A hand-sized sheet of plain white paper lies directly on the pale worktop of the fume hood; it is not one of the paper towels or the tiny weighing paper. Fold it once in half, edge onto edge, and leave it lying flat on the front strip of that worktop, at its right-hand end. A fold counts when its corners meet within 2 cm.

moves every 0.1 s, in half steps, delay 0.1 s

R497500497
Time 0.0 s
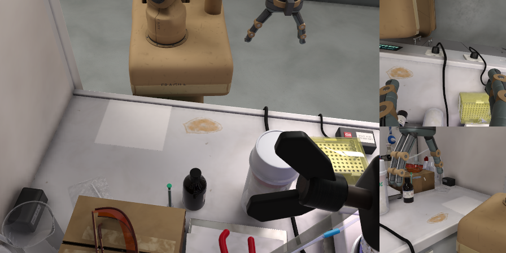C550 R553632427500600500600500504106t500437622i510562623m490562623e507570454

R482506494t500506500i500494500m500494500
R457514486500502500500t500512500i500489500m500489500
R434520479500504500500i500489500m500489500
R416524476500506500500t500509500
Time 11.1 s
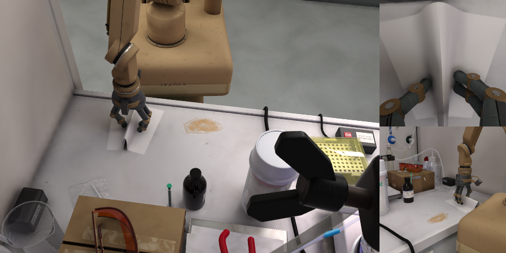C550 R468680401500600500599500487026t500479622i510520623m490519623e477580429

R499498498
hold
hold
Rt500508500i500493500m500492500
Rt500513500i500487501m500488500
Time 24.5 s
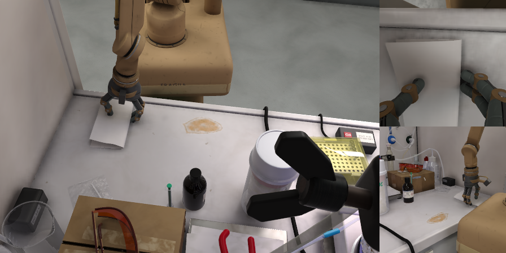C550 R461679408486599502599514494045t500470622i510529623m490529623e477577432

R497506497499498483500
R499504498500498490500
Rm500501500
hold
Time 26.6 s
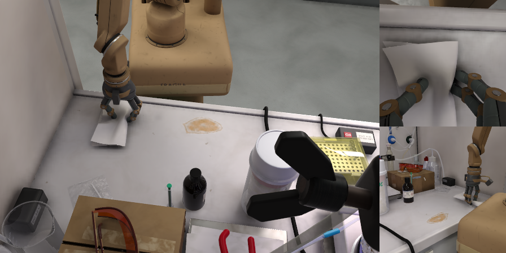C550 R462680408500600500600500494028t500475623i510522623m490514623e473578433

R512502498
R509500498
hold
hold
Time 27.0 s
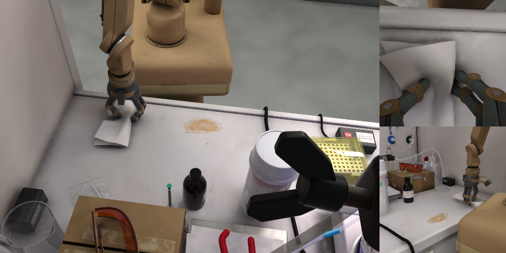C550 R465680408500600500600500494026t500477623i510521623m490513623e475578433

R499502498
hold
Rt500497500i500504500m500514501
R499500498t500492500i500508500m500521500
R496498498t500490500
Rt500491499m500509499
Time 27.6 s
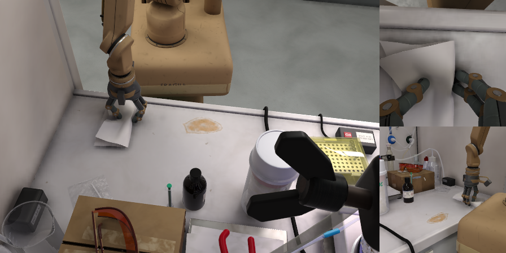C550 R465680408500600500600500494034t500475622i510524623m490522624e475578433

R497496500500500503500m500501500
R500492500502500509500t500500499m500498500
R504486499503500516500t500503500m500498500
R509480498502500522500
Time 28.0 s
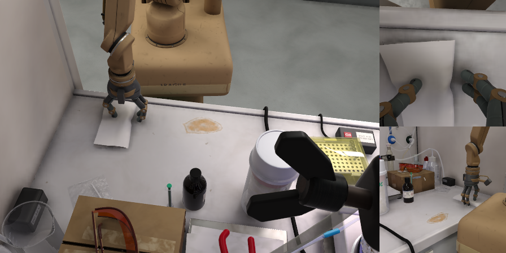C550 R464679408497600500600503494049t500467622i510529623m490531623e476577433

R513474500501500527500
R518470500501500530500
R524470501501500530500
R525472503501500530500
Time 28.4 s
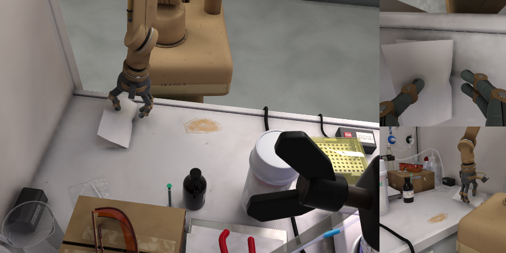C550 R467673408478597502597523495045t500470622i510529623m490530623e484574436

R521478506500502523500
R513488510501502514500
R505496509501500507500
hold
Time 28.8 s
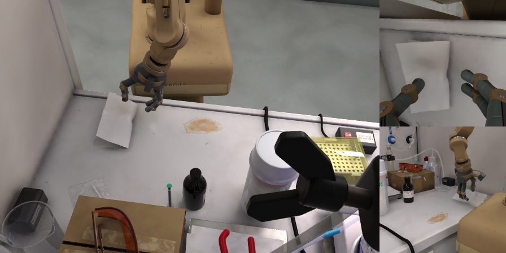C550 R472668410460592502592540494045t500470622i510529623m490530623e491572438

R497500500
hold
hold
Rt500486500i500485499m500484500
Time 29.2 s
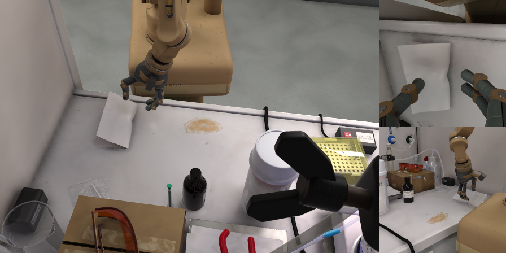C550 R472668410460591502591540495045t500470622i510529623m490530623e491572438

Ri500485499
Rt500488500i500487500
hold
Ri500497500
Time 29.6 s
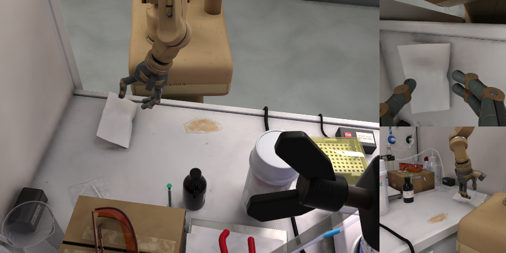C550 R472668410460591502591540495044t500458622i510517623m490516623e491572438

hold
hold
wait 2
R499518511
R499534521500500497500
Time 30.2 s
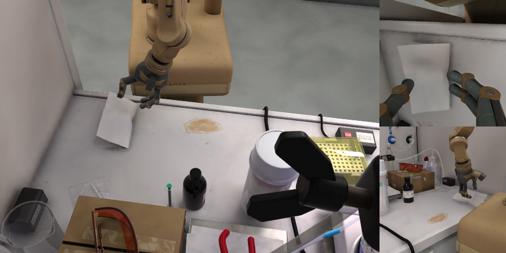C550 R472669411460591502591540495043t500456622i510514623m490514623e491572438

R490538516499500493500
R479534506500500490500
R480526501500500487500
R486520499499500486500
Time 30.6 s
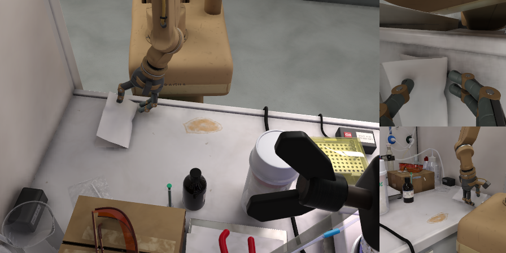C550 R470677414465594502593535495043t500456622i510514623m490514623e490575434

R490516500501500479500
R493510501500500472500
R492506499498500468500
R493504498498500468500
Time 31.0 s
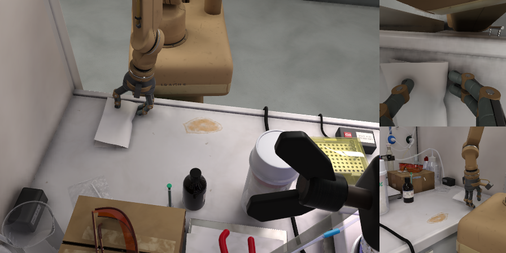C550 R469680414482598502598518494043t500456622i510514623m490514623e483575434

R493504498499500473500
R496502498499498480500
R499500498498498488500
R499502498499500493500
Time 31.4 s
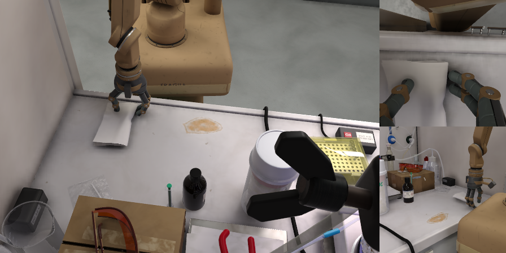C550 R468680414500600500600500494043t500456622i510514623m490514623e476576435

R499502498500500497500
hold
hold
hold
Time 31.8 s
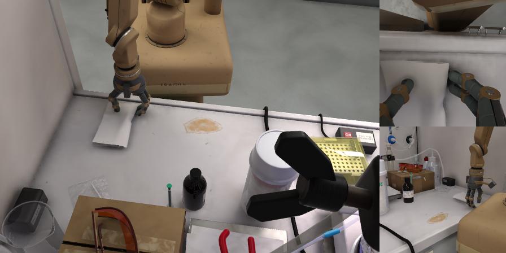C550 R468680414501600500600499494044t500456622i510514623m490514623e476576435

hold
Rt500517500
hold
hold
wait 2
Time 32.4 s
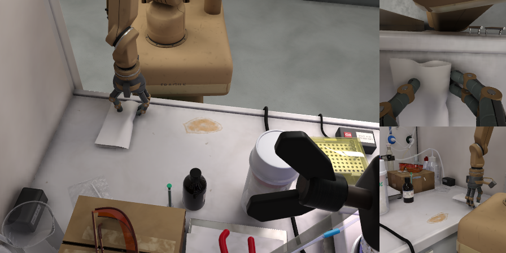C550 R468680414501600500600499494036t500465622i510516624m490515623e476575435

hold
hold
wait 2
R503502497
R506502498
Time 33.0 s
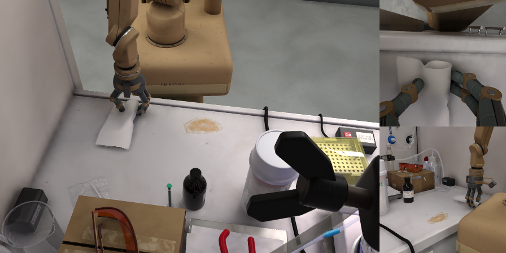C550 R468680414501600500600499494032t500469622i510516623m490515623e476575435

R509502498
R509502498
R506502498
hold
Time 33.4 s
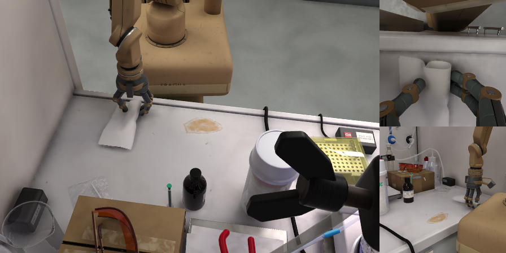C550 R470680414501600500600499494030t500471622i510515623m490515623e477575435

hold
hold
R502500499502500509500
R506498501502500519500
R510496500501500527500
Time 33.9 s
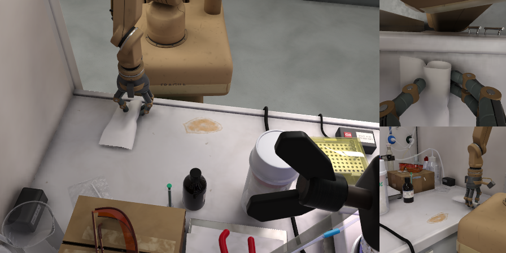C550 R470680414499600501600501494029t500471622i510515623m490514623e478575435

R512496498501500533500
R512494496502500534500
R512488493501502533500
R512480490499502524500
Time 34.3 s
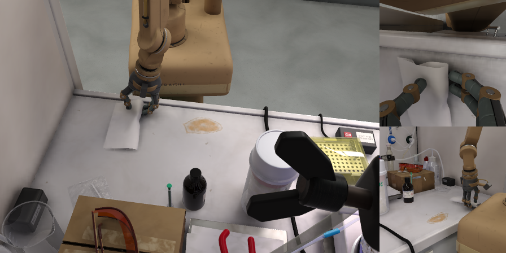C550 R472679414475597502597525495028t500472622i510514623m490514623e487575434

R513474484500500516500
R511468476
R507472474
hold
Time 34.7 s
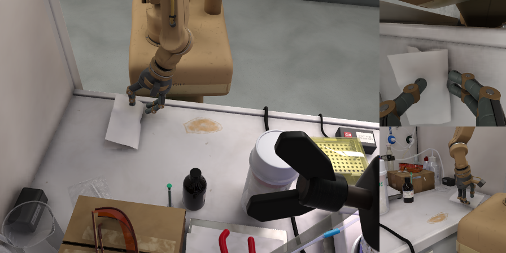C550 R475673410463593502593537495027t500473622i510514623m490514623e492574435

R499498496
hold
hold
Rt500488500
Rt500483500
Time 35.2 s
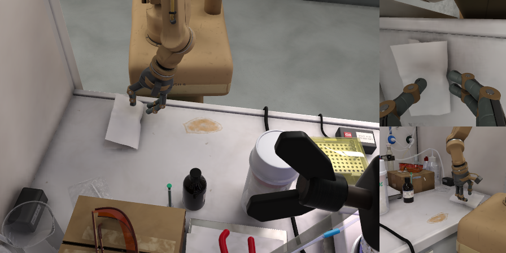C550 R476671409463593502593537495027t500472622i510514623m490514623e492574436

Rt500485500
hold
hold
hold
hold
